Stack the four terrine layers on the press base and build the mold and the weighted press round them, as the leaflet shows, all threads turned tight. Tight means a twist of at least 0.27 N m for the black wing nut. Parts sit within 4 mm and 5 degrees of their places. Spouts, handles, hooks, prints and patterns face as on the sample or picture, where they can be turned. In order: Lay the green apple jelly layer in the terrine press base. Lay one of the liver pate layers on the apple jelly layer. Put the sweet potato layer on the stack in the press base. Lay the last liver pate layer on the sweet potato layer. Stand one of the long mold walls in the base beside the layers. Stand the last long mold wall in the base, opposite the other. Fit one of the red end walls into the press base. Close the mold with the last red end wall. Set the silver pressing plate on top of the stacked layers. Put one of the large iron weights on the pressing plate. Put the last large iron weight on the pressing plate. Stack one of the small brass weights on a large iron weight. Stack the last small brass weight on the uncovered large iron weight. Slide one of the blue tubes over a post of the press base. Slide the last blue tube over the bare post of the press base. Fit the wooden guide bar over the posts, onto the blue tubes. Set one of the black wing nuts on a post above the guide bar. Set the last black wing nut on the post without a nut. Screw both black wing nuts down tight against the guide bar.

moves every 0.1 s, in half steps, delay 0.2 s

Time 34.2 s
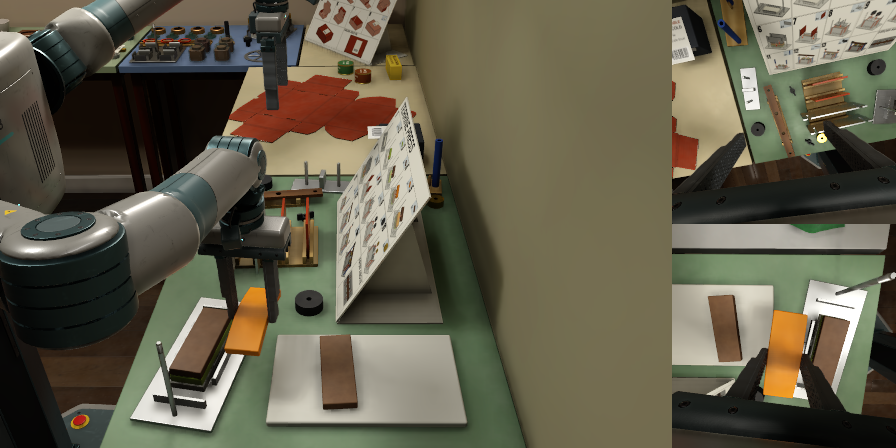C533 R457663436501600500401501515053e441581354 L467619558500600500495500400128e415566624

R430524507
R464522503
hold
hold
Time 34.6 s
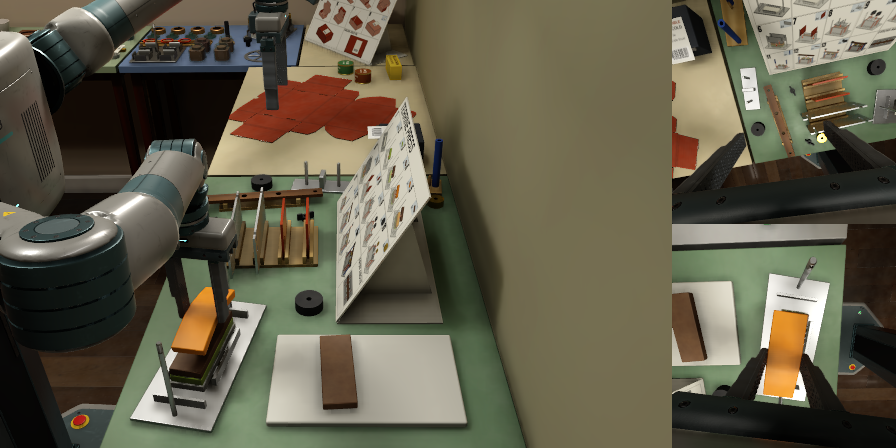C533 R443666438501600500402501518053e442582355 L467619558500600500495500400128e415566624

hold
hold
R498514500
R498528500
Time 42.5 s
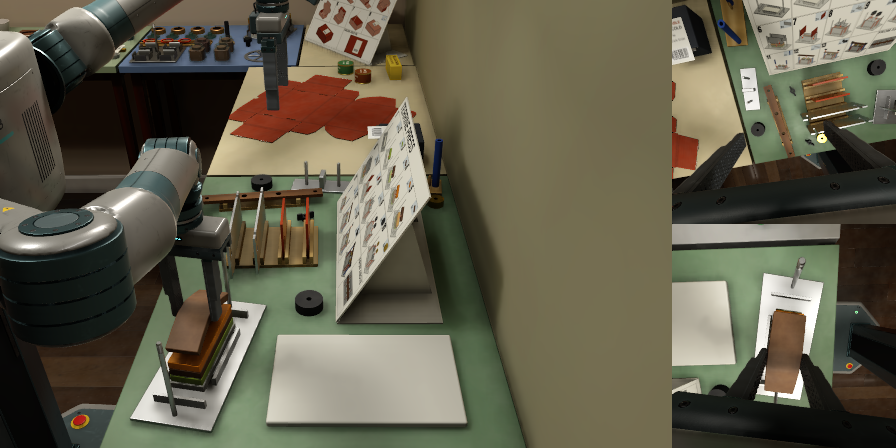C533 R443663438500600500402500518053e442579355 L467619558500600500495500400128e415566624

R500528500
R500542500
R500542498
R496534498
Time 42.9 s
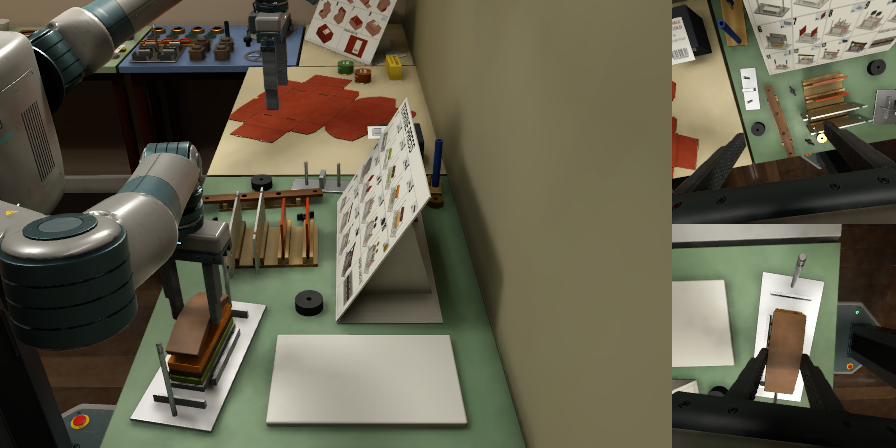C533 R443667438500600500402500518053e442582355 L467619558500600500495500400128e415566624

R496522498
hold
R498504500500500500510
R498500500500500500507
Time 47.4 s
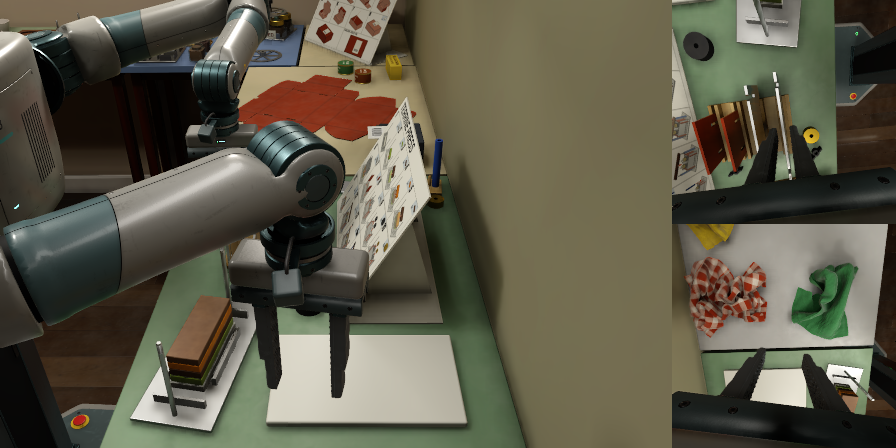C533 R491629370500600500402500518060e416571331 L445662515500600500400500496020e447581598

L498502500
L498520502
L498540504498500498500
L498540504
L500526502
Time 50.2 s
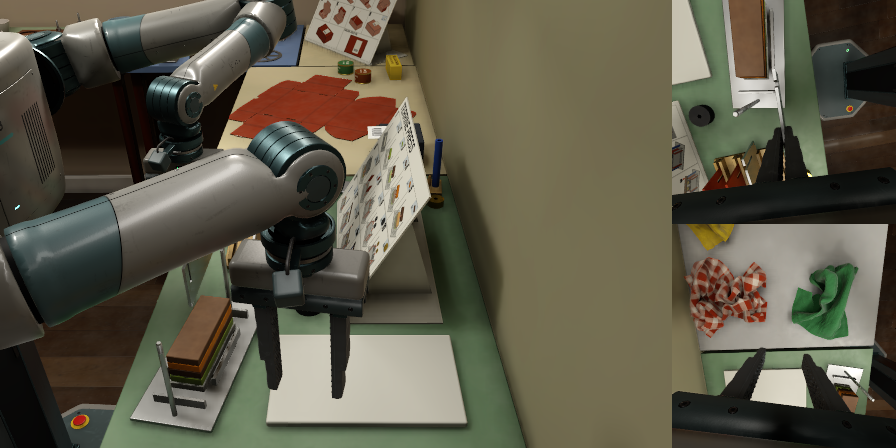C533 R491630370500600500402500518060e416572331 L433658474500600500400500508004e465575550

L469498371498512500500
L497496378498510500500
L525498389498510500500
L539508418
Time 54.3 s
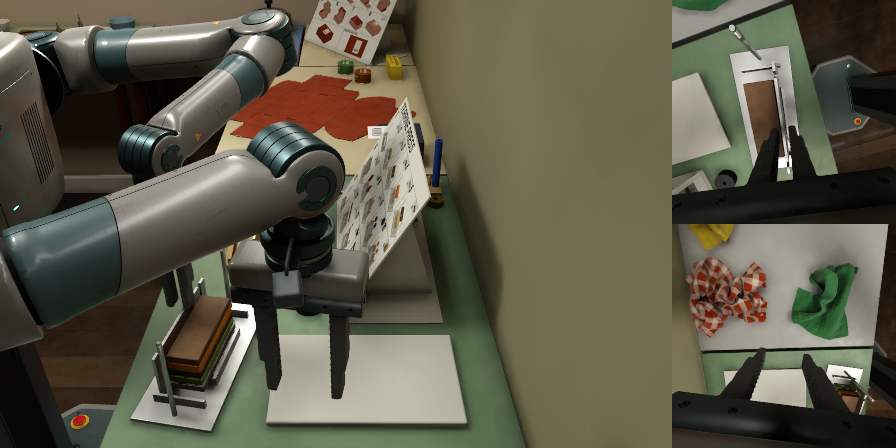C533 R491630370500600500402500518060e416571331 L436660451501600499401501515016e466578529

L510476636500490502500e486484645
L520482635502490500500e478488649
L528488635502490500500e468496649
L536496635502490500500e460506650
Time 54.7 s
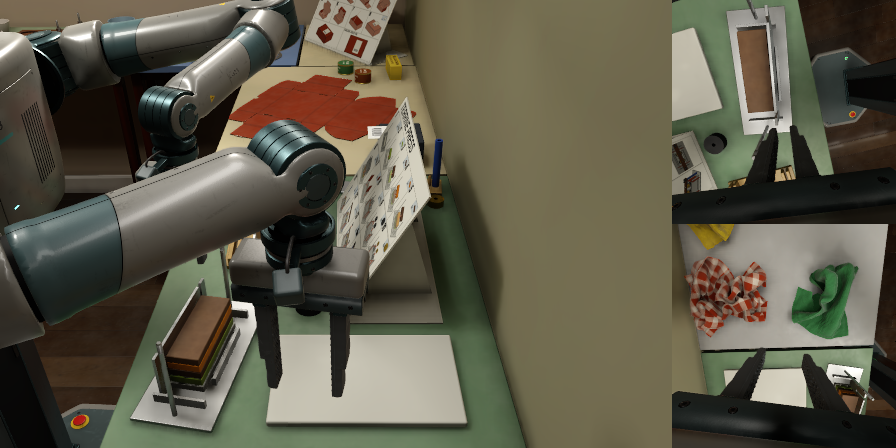C533 R491630370500600500402500518060e416571331 L438655474500600499400500509020e465575554

L543502630502490500500e452510648
L553510628502490500500
L559514624502490500500
L561516620502490500500
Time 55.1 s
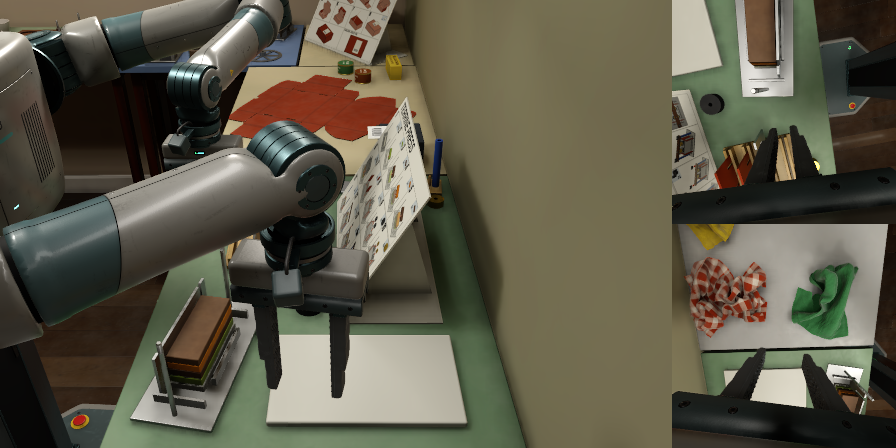C533 R491629370500600500402500518060e416572331 L444655494500600499400500503020e457576580

L559518614502490500500
L546524588
L530528559
L515522527500498498500
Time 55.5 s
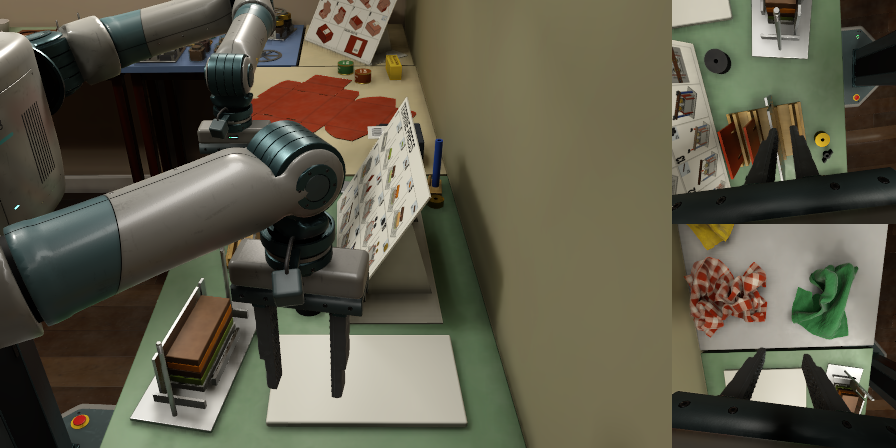C533 R491630370500600500402500518060e416572331 L455658514500600499400500498020e446581599

hold
L498504502
hold
hold
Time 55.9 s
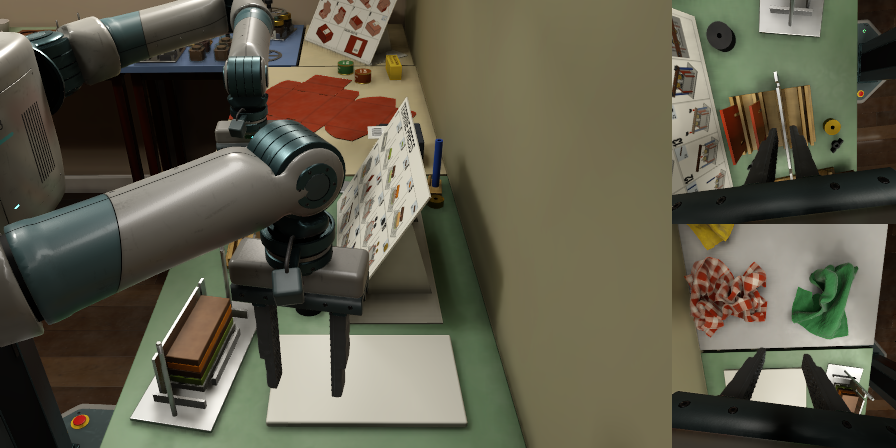C533 R491630370500600500402500518060e416572331 L458662519500600499400500496020e444583602

L498518502
L498538502e506514494
L498540502e506516494
L498526500500498500500e506512494
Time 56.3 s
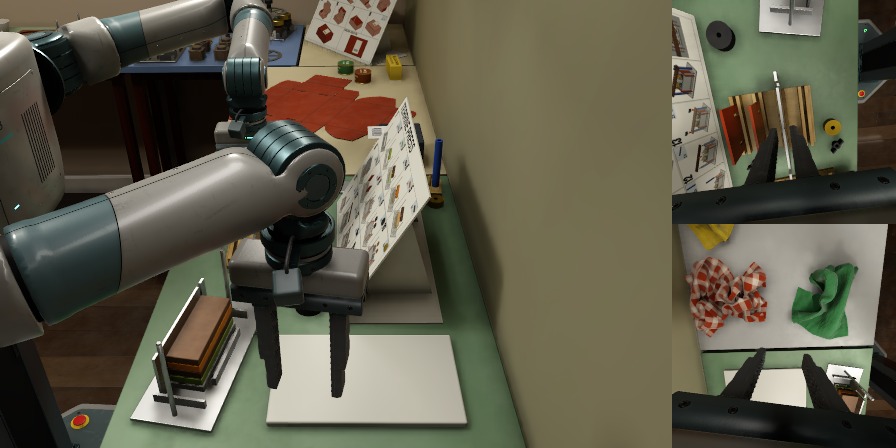C533 R491629370500600500402500518060e416572331 L458664519500600500400500496020e444584602

Le504510496
L496504500
L498500502500500500500
hold
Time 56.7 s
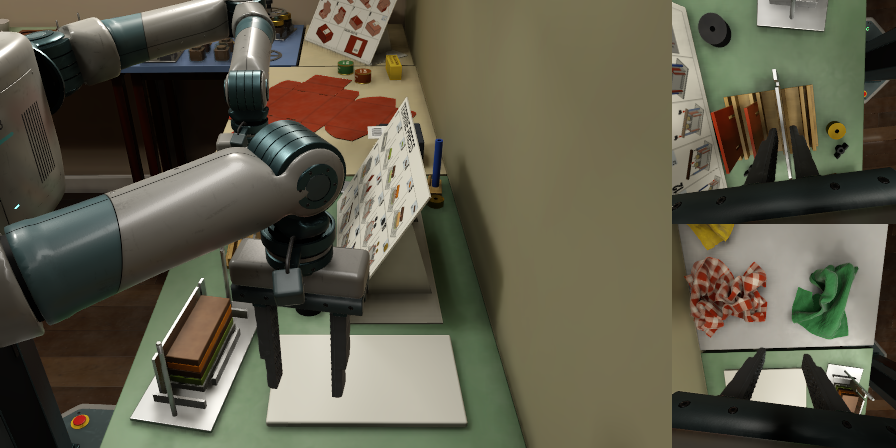C533 R491629370500600500402500518060e416571331 L458668519500600500400500495020e445586602

hold
L498498500500500500480
hold
hold
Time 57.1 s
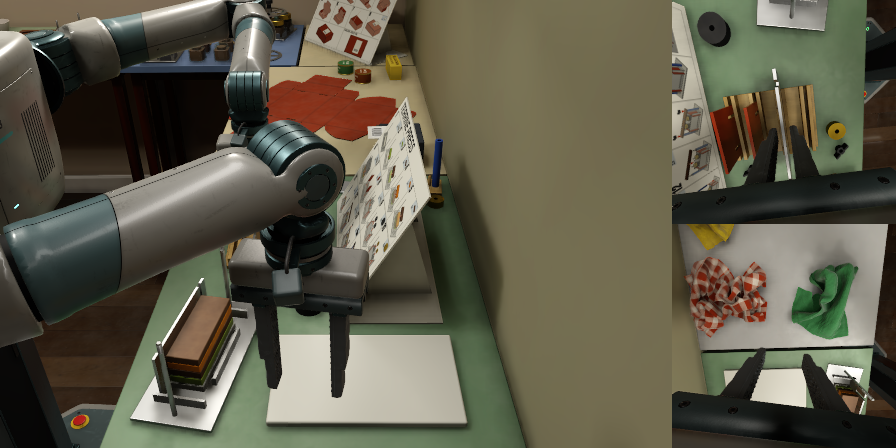C533 R491630370500600500402500518060e416571331 L458668519500600500400500496020e445586602

hold
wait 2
L498478500
L498458496
L499442476500502500500
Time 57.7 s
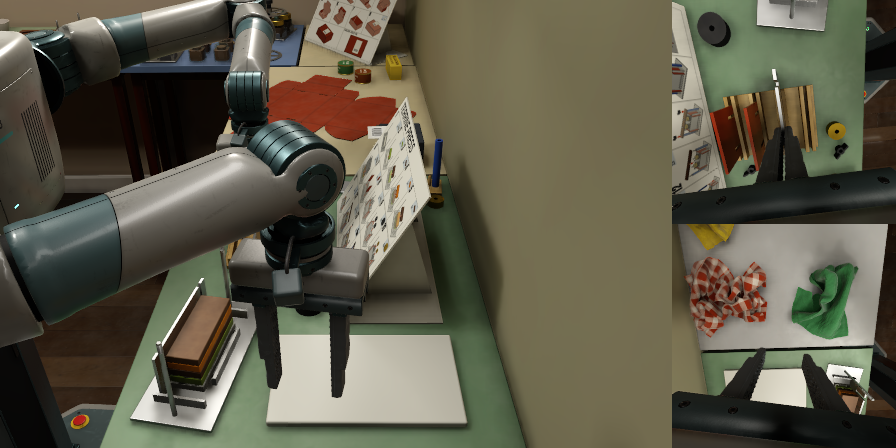C533 R491630370500600500402500518060e416571331 L458668519500600500400500496004e445586602

L502442448500504500500
L504458414500508500500
L507476390500508500500e564480393
L507492376500510500500e567490375
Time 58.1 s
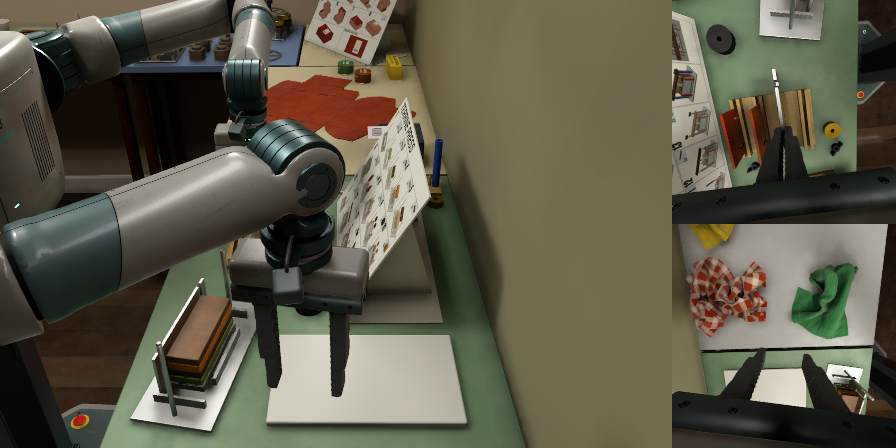C533 R491629370500600500402500518060e416571331 L458660514500600500400500497004e449580595

L507496372500508498500e561490373
L507496372498510498500
L507496372498510498500
L507496372498510500500
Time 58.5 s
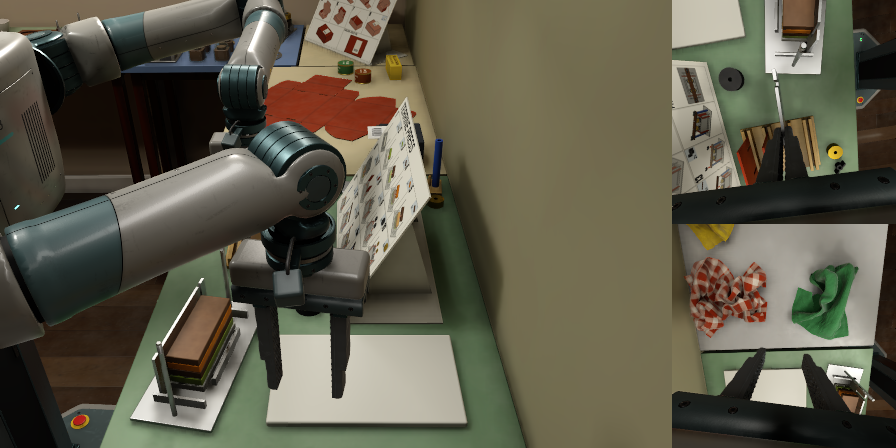C533 R492630370500600500402500518060e416572331 L460658490500600501400500503004e460578574

L507498374498508500500
L507498374498508500500e523502373
L507496374498510498500
L501496374500510498500
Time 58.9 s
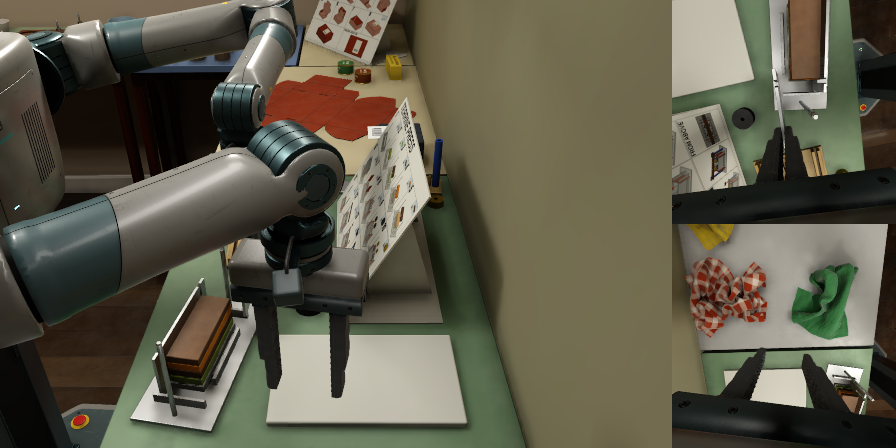C533 R491630370500600500402500518060e416572331 L461658470499600500400499508004e466579551

L491496376498510498500
L465496387498510498500
L444498404498508498500
L441508432498506500500
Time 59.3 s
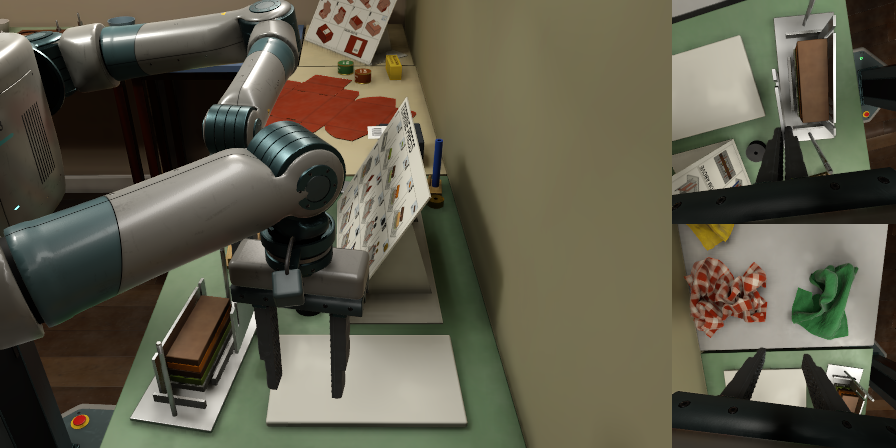C533 R491630370500600500402500518060e416572331 L461658448500600501401499514004e467580530

L456518460498504500500
L477516483
hold
L496500502500500500500
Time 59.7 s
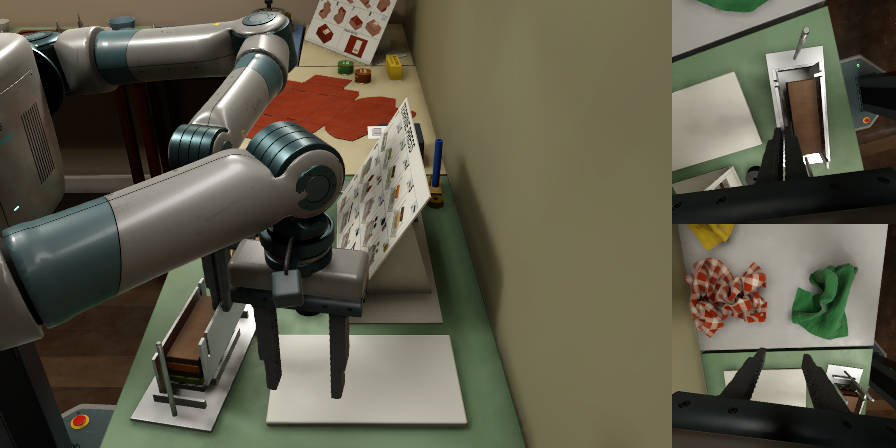C533 R491630369500600500402500518060e416571331 L453660437500600500402500517004e466582520

hold
hold
L494498502
L492498504
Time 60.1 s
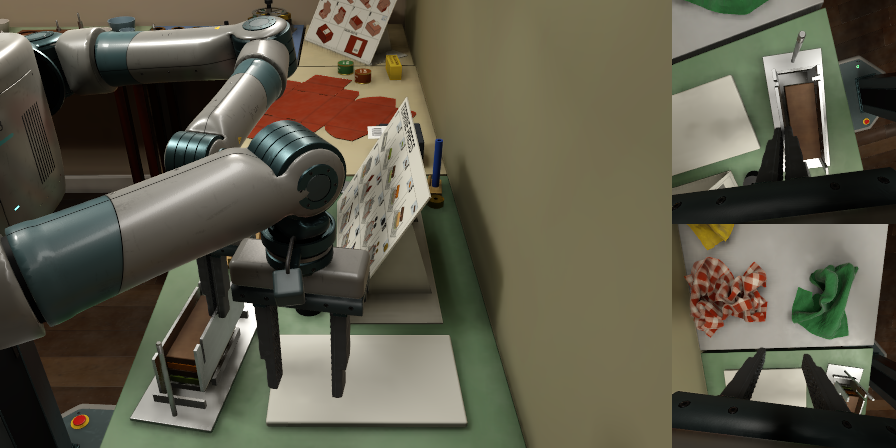C533 R491630370500600500402500518060e416572331 L452661436500600500402500517004e466582519

L490502504
L492506504e500500498
L494518502
L496528502
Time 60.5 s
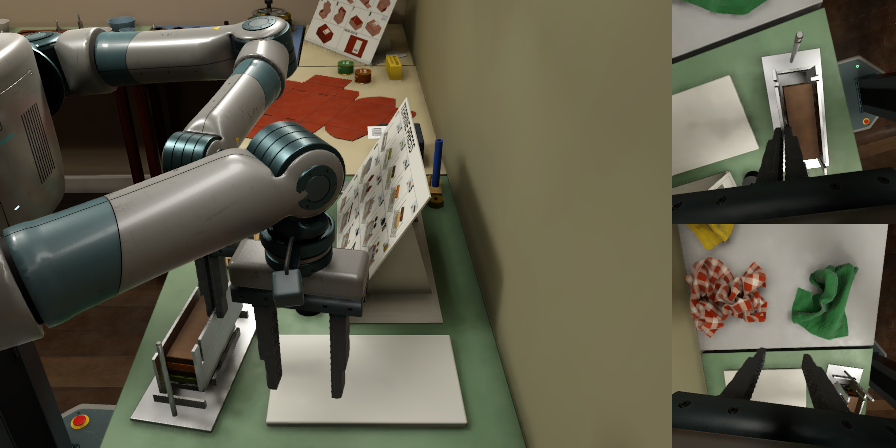C533 R491630370500600500402500518060e416571331 L451662437500600500402500517004e466582519

L496524502
hold
hold
hold
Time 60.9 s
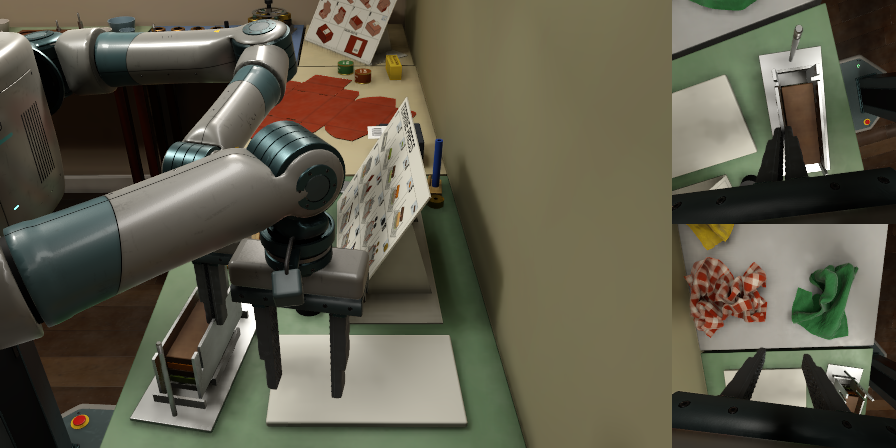C533 R491630370500600500402500518060e416571331 L451666436500600500402500518004e466584519

L498502502
L498506502
L498510502
L498508502
L498504502
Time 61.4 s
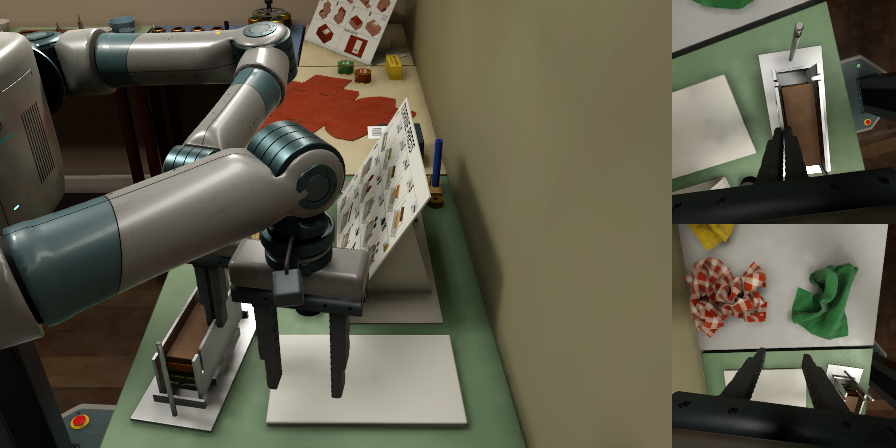C533 R491630370500600500402500518060e416571331 L451667437500600500402500517004e466585519

hold
L498498502
L498500502500500500512
hold
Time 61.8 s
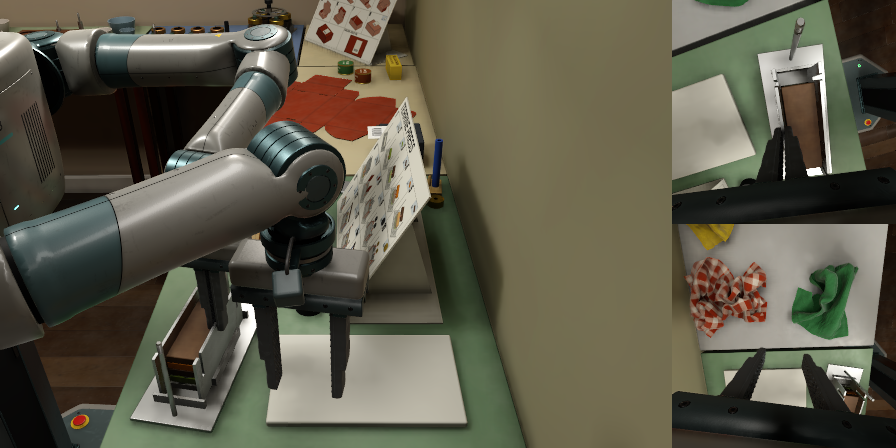C533 R491630370500600500402500518060e416571331 L451668437500600500402500517004e466585519

hold
hold
hold
hold
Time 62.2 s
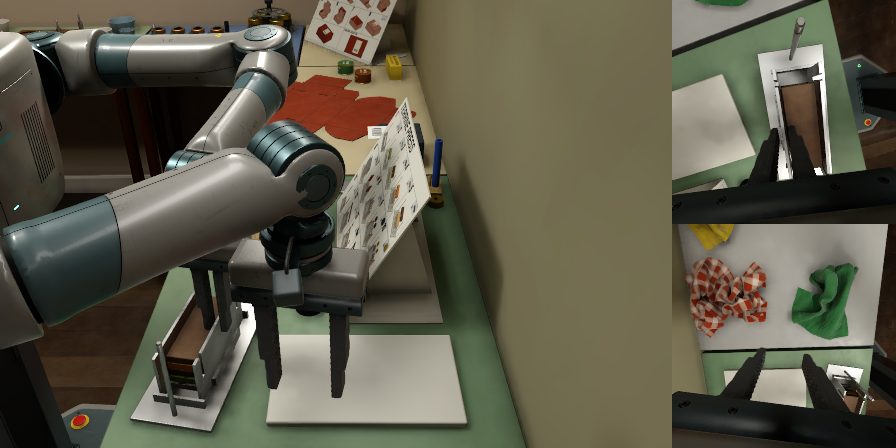C533 R491630370500600500402500518060e416571331 L451668437500600500402500517016e466586519

hold
L498476504
L502454512
L520444545500498500500
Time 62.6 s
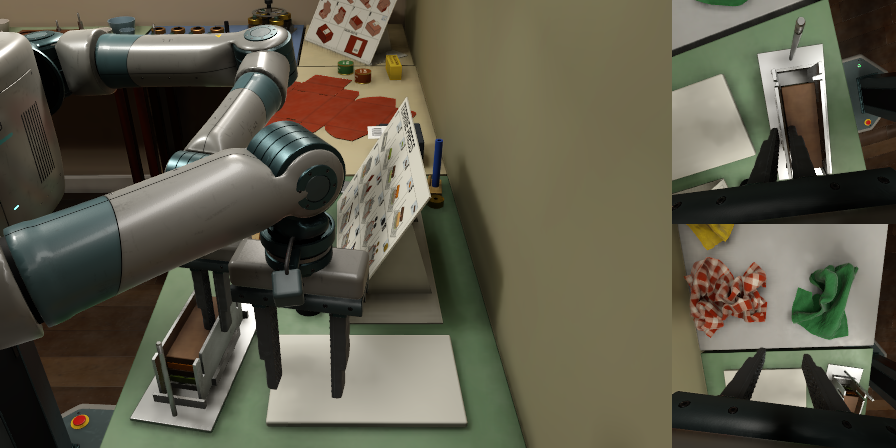C533 R491630370500600500402500518060e416571331 L451668437500600500402500517016e466585519

L537452583500494500500
L553462612500490500500e505476614
L557468624500490500504e499476624
L555472628500490500500
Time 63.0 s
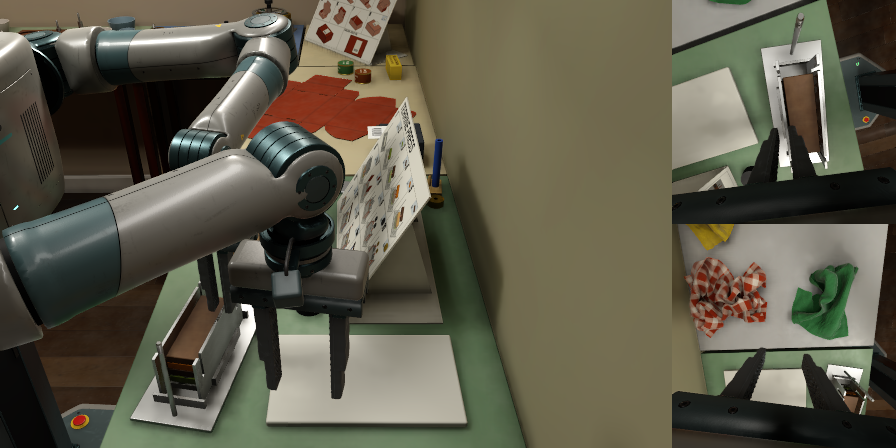C533 R491630369500600500402500518060e416571331 L455660445500600500401500516016e467580531

L551476628500490500500
L543482632502490500500
L536488637502490500500
L526494639502490500500e467500629
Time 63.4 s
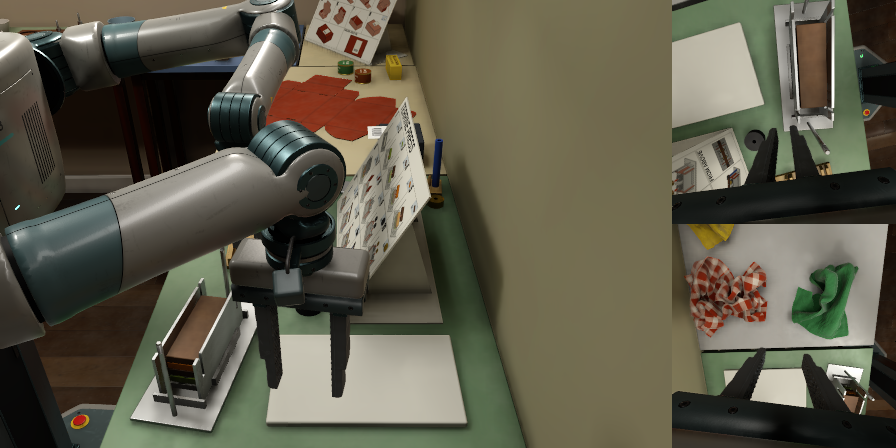C533 R491630370500600500402500518060e416572331 L466655469500600499400500509020e465578554

L520500639500490500500e459502630
L510508640500490500500
L504512640502490500500
L500516640502490500500
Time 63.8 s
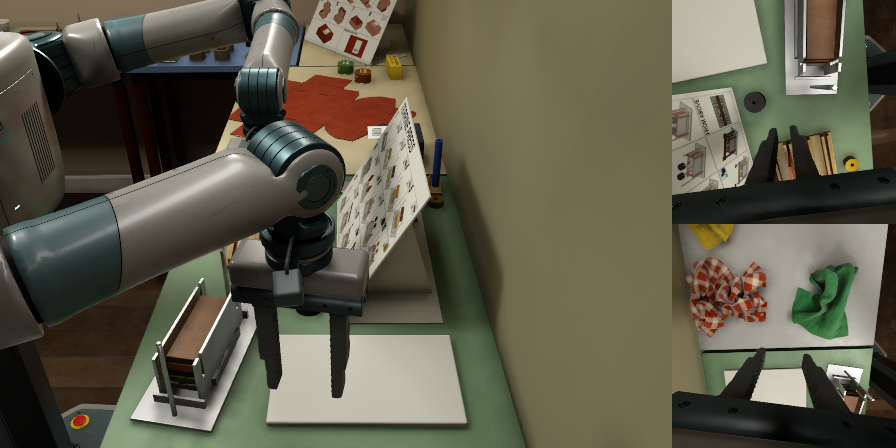C533 R491630370500600500402500518060e416572331 L470655490500600499400500504020e458578577

L497518632502490500500
L498524604
L497530570e466518553
L497524534
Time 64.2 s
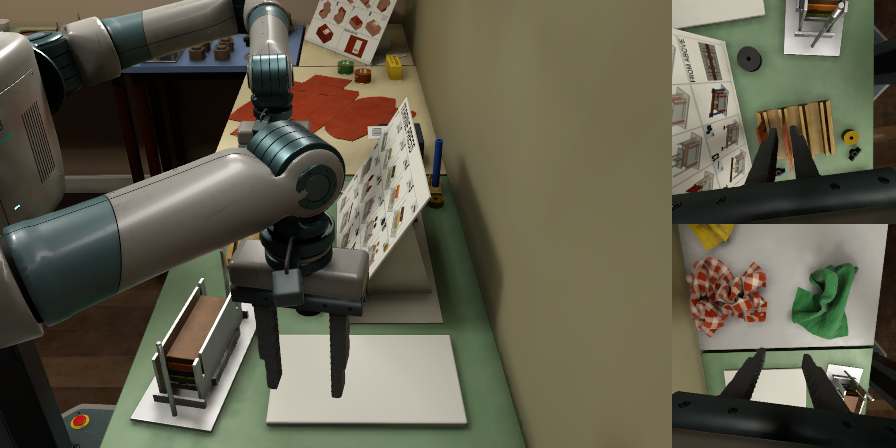C533 R491629370500600500402500518060e416572331 L470659515500600500400500497020e448582597

hold
hold
L498498500500498500500
hold
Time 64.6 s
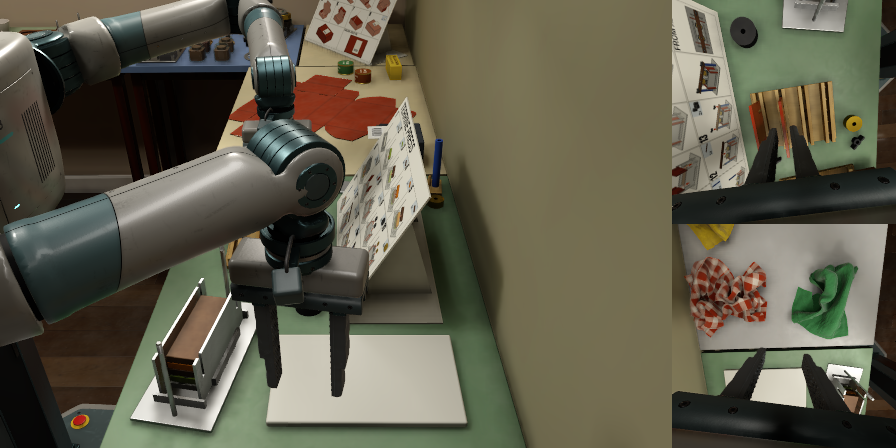C533 R491630370500600500402500518060e416572331 L470662519500600500400500497020e446583600

hold
L498520502
L496538502
L496540502
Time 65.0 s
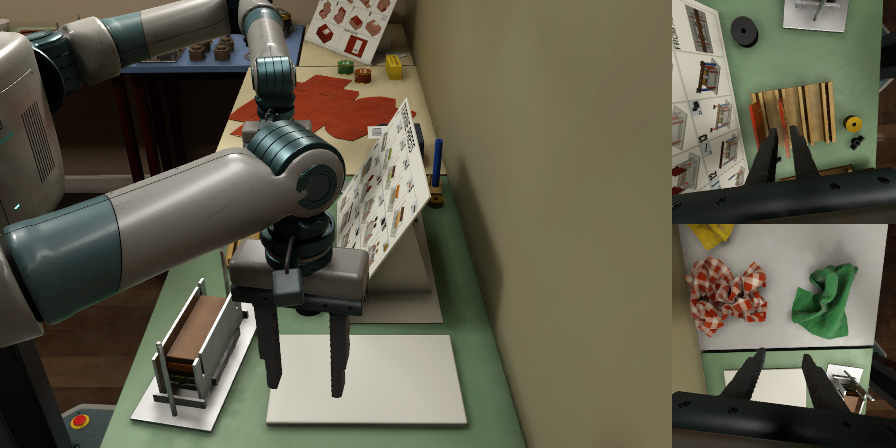C533 R491629370500600500402500518060e416571331 L470662519500600500400500496020e446583600

R498498502 L496526500
L498512500
hold
hold
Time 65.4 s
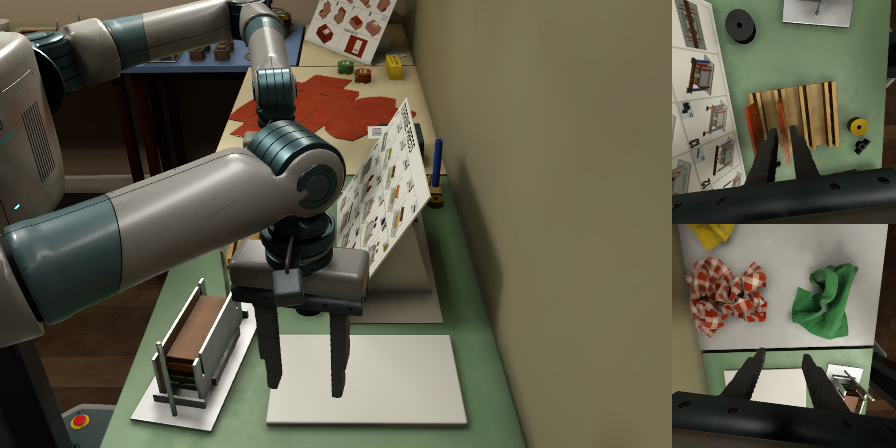C533 R491630370500600500402500518060e416571331 L470668519500600500400500496020e446587600

hold
L498498500500500500480
hold
hold
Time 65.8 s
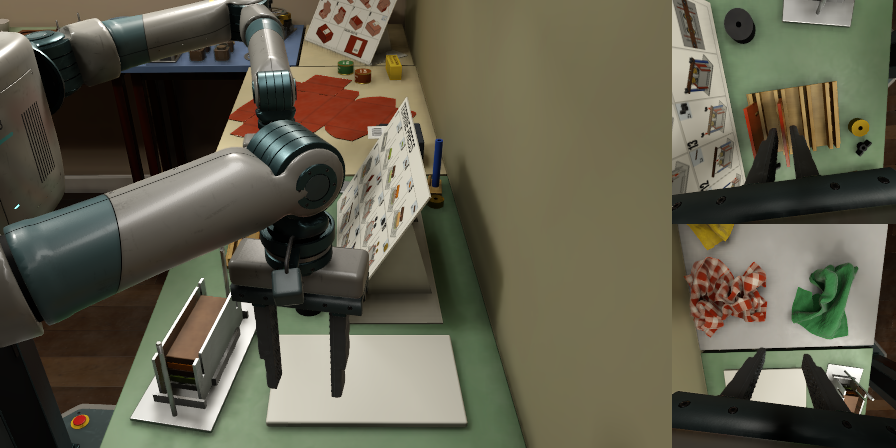C533 R491630370500600500402500518060e416571331 L470668519500600500400500496004e446587600

hold
hold
L498498502
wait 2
L498476502
L496454498500498500500
L491430484500492500500
L485420465500482500500e515452469
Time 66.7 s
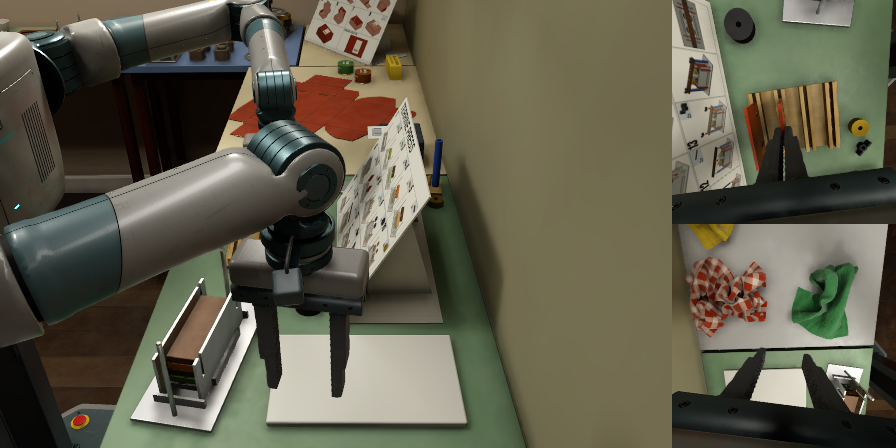C533 R491630370500600500402500518060e416571331 L470666519500600500400500496004e446585600

L476422441500470500500e526448451
L469428419500462500500e535446432
L462434407500456500500
L460436406500454500500
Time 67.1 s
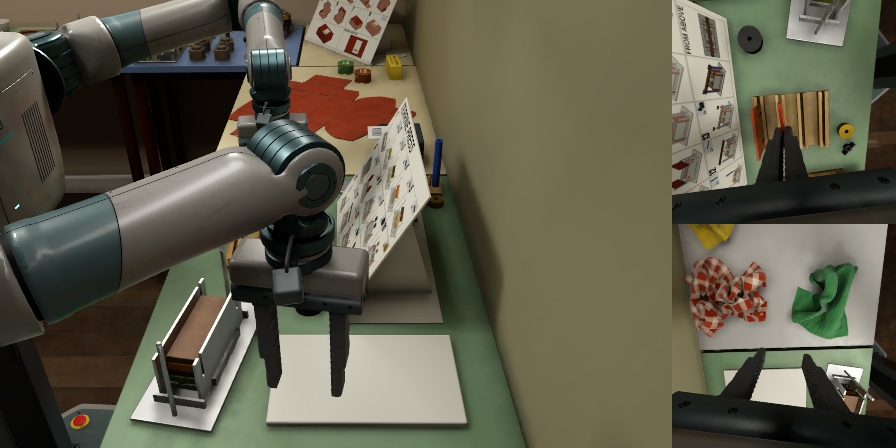C533 R491629370500600500402500518060e416571331 L467653511500600500402500481004e449577593

L460434406500452500500
L460434406500452500500
L460436406498452500500e522440405
L462436403498452500500
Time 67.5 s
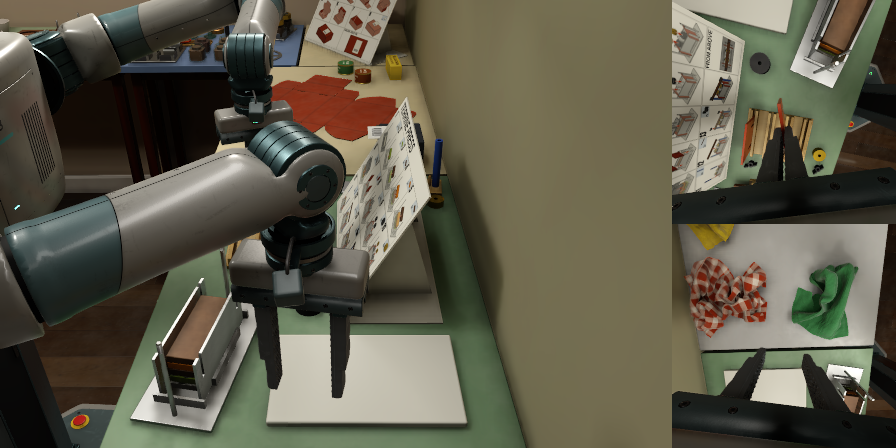C533 R491630370500600500402500518060e416572331 L461643496500600501409500458004e455567578

L462434403498452500500
L460436406500454500500
L460436408500454500500
L462440409498454500500
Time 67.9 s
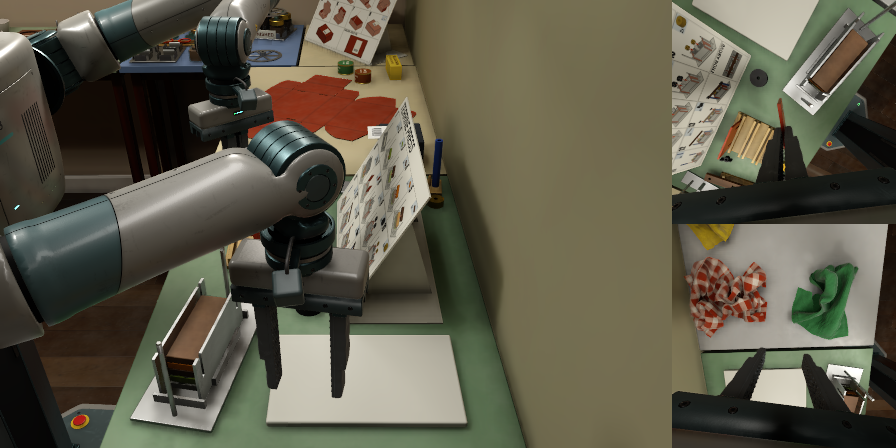C533 R491630370500600500402500518060e416572331 L455632479500600500425500434004e458556561

L467454421498452500500
L471476435498452500500e491462432
L478514451498452500500
L485552465498454500500
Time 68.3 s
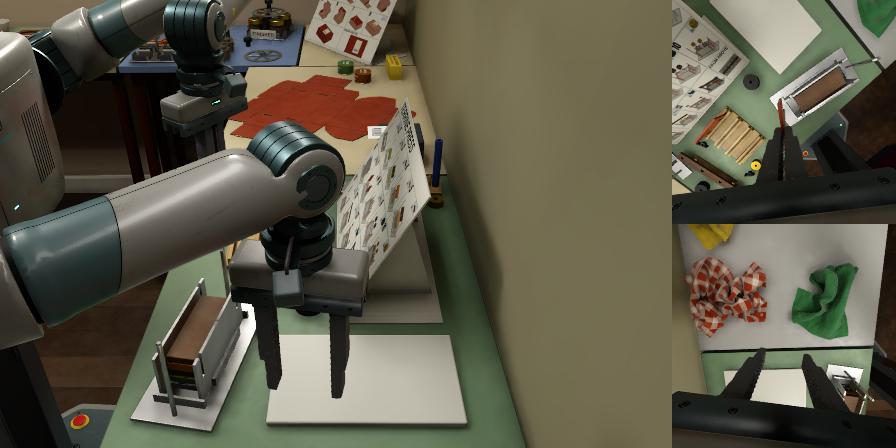C533 R491630370500600500402500518060e416571331 L449623464500600501446500416004e457547547

L489582480500454500500
L494596492500456500500
L496586500500468500500
L496566502
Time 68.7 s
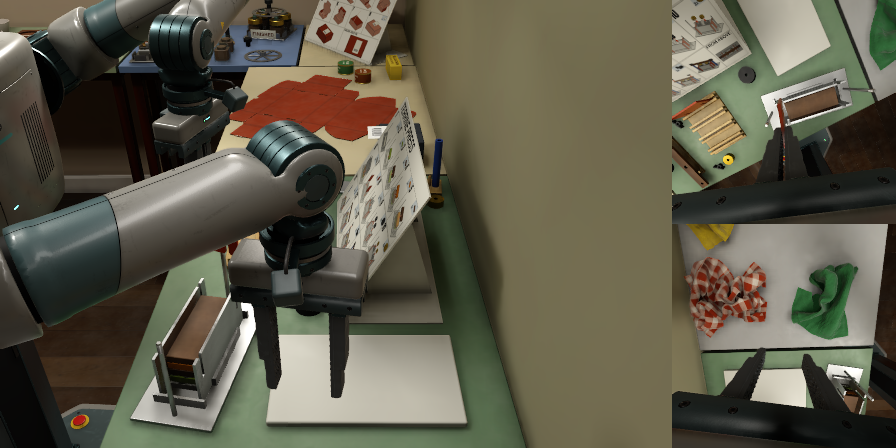C533 R491630370500600500402500518060e416571331 L447635458500600500475500403004e458549540

L498538502
L498516502500498498500
L498502502
hold
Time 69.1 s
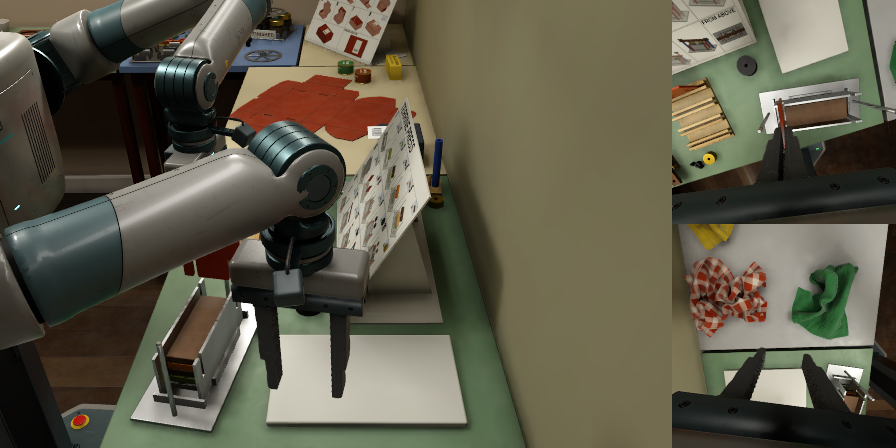C533 R491630370500600500402500518060e416571331 L447644458500600500482500402004e460554538

hold
L500502502
L500508502498502500500
L500518502
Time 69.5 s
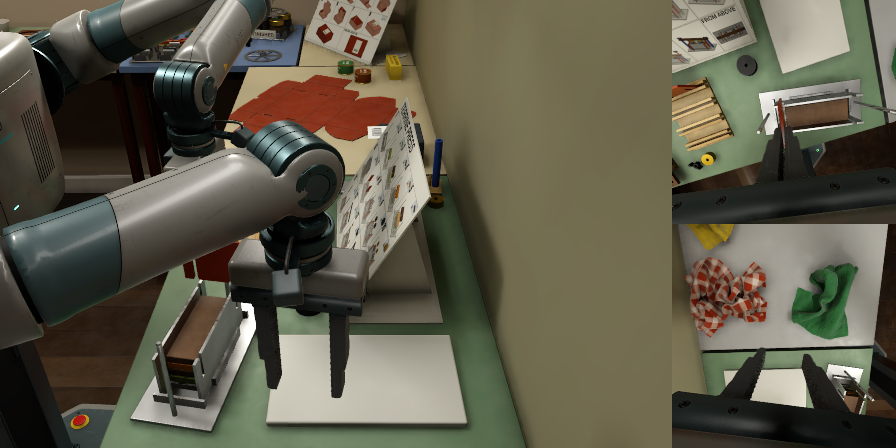C533 R491630370500600500402500518060e416571331 L447644458500600500483500402004e460554538

L498524502e506514496
L498520502
hold
L496502502500500500500
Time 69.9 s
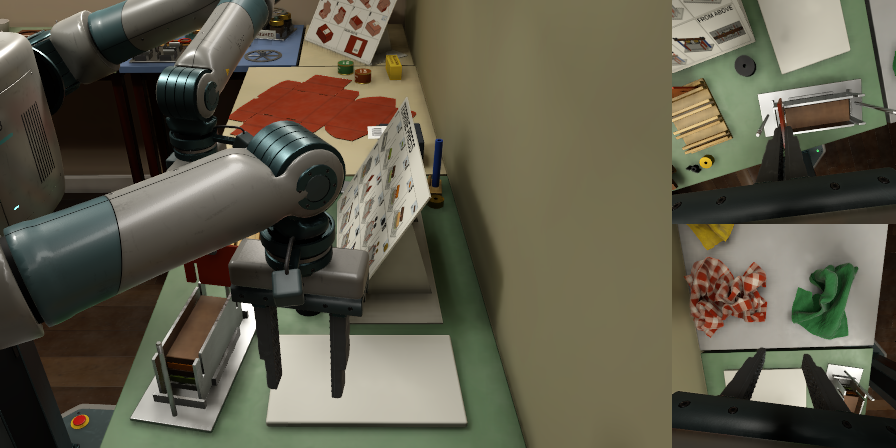C533 R491630370500600500402500518060e416571331 L447648458500600500482500402004e461556538

hold
hold
hold
hold
L498514502
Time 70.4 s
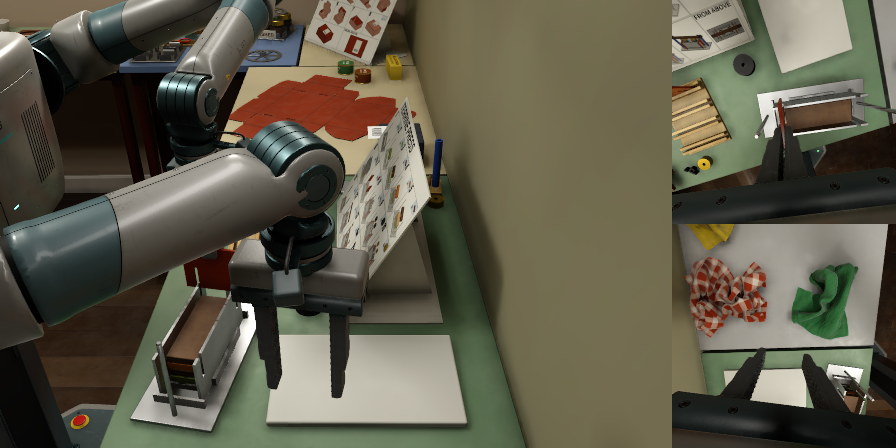C533 R491630370500600500402500518060e416571331 L447648458500600500482500402004e461556538

L498532504
L498544504
L498544504
L498538502
L498530502
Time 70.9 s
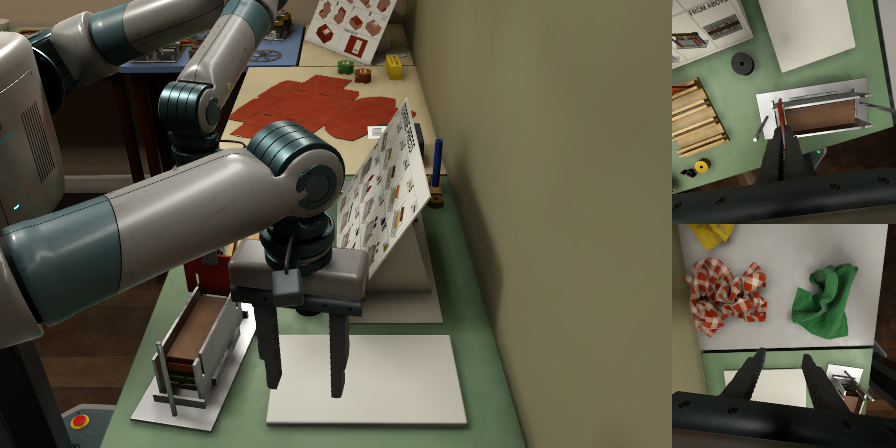C533 R491630370500600500402500518060e416571331 L447654458500600500482500402004e462560537

hold
hold
L498500502
hold
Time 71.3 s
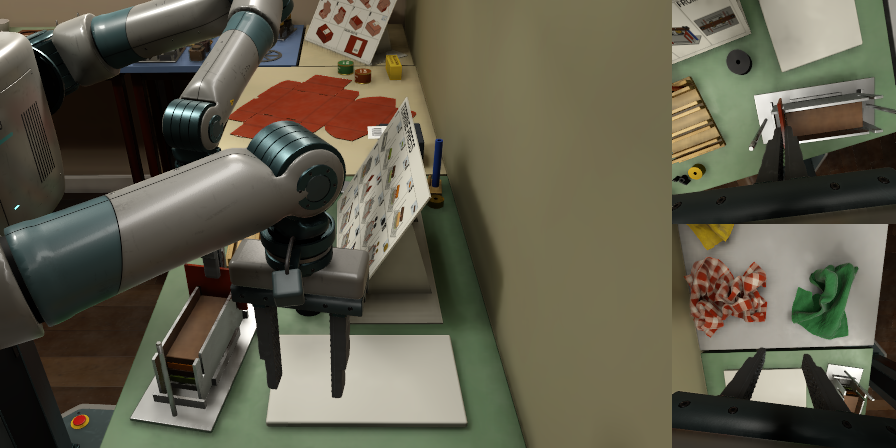C533 R491630370500600500402500518060e416571331 L447659458500600500482500402004e463563536

hold
L498516502
L498532502
L498544502
L498542502
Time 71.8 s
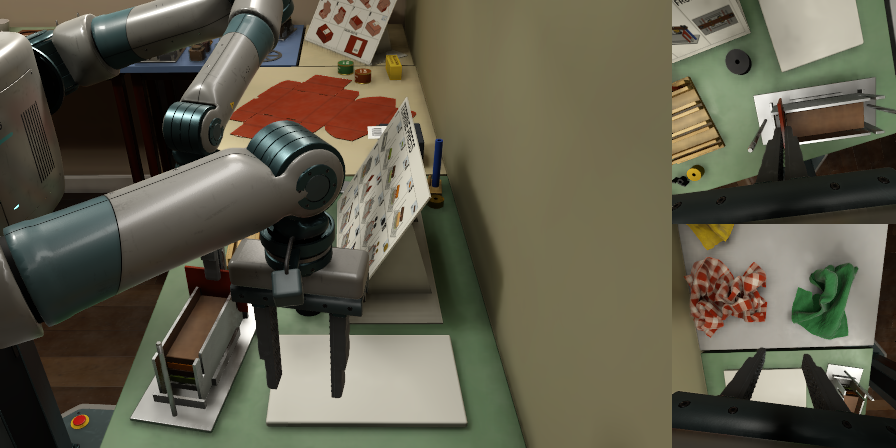C533 R491630370500600500402500518060e416571331 L447662458500600500482500402004e464564536

L498534502
L496520502e502510492
L498508502
L498502502500500500512
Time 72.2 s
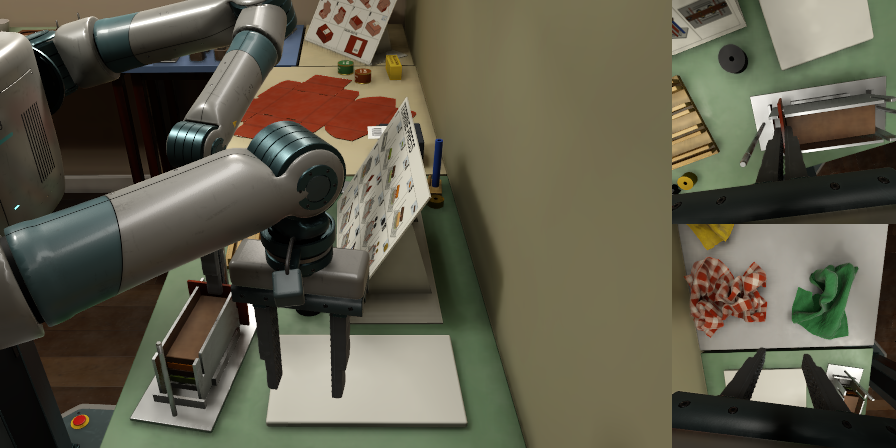C533 R491630370500600500402500518060e416571331 L447668458500600500482500402004e465569535

hold
hold
hold
hold
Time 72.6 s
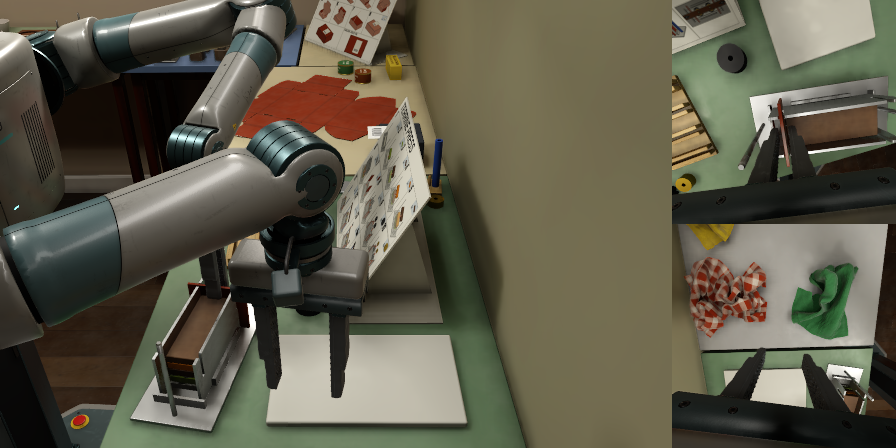C533 R491630370500600500402500518060e416571331 L447668458500600500482500402016e465568534

hold
L496478502
L496454502500502500500
L498428502500512500500
L498414504500522500500
L500404506500534500500
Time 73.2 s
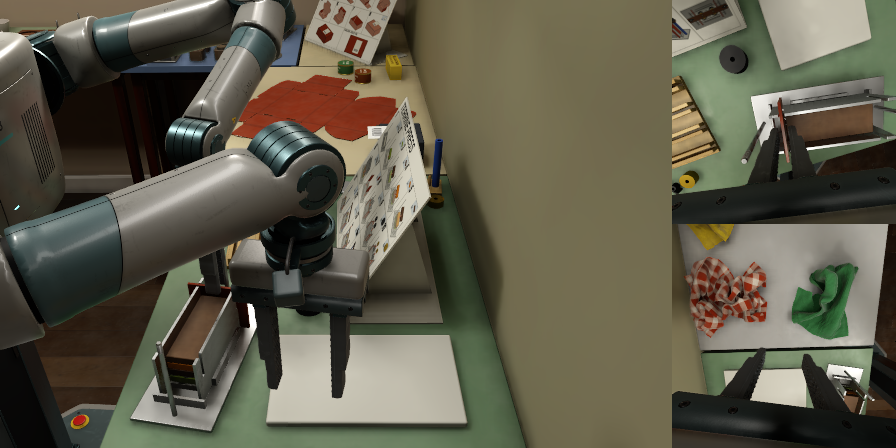C533 R491630370500600500402500518060e416572331 L447661458500600500478500402016e464565535

L502400510500540500500
L511414524500544500500
L522436541500546500504
L530468559500546500500e495500566
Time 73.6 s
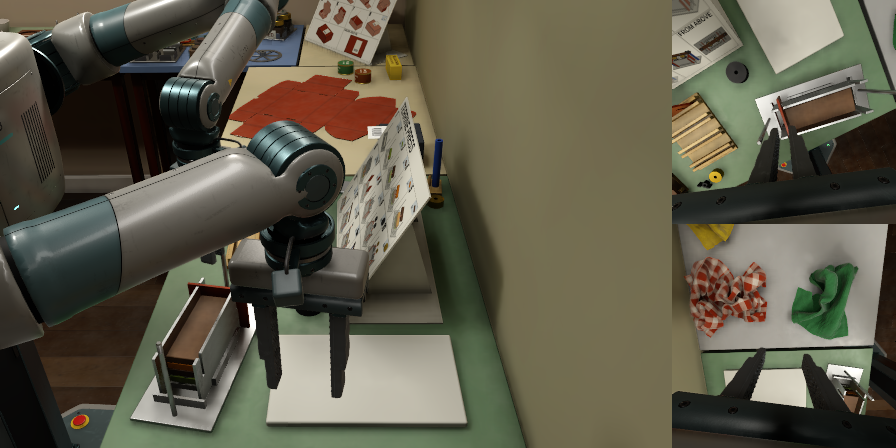C533 R491630370500600500402500518060e416572331 L448645460500600500456500410016e461557540

L537494573500546500500
L543514582500546500500
L548524592500546500500
L552528596500546500500
